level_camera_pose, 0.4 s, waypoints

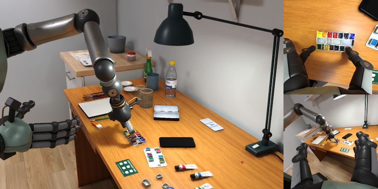R -227 318 611, 48 7 88, 85 23 -48, 126, tips 0 -75 145, 23 74 147, 0 74 147, -23 74 147. L -50 588 1012, 24 94 24, 46 11 -88, 84, tips 0 52 145, 23 -100 132, 0 -50 147, -23 -102 129. Camera 1375, 0 38 92, 100 -1 0
R443580403548507588585523452126t500500500i500500500m500500500r500500500 L487647503524594524546511412084t500500500i500500500m500500500r500500500

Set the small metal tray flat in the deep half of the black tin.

R443579403548507588585523452126 L489642499524594525545512412084i500496496
